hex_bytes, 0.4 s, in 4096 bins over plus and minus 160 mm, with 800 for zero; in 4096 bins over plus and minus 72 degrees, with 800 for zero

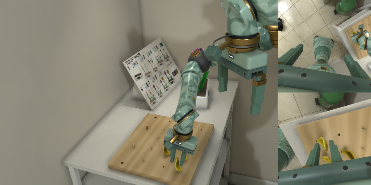R 69 743 832, -16 98 8, -89 -18 43, 25. L 196 346 586, 0 100 0, -33 0 94, 110. Base. Camera 817, -5 47 88, 100 10 0

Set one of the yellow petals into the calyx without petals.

7FD80782F7F7805801EEA800800800800800800000800800800
